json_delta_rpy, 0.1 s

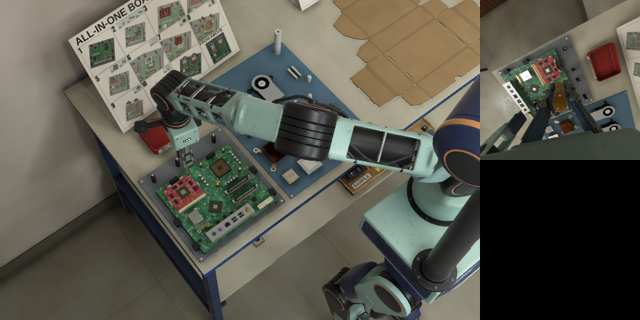R 502 356 139, 1 0 -100, 98 -17 1, 18. Base. Camera -184 678 1521, 38 -27 -88, -61 -80 -2

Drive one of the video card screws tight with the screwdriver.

{"arm": {"position": {"x": -0.9, "y": -0.4, "z": 0.0}, "rotation": {"roll": 0.1, "pitch": -0.2, "yaw": -11.4}, "grip": 0.00}}
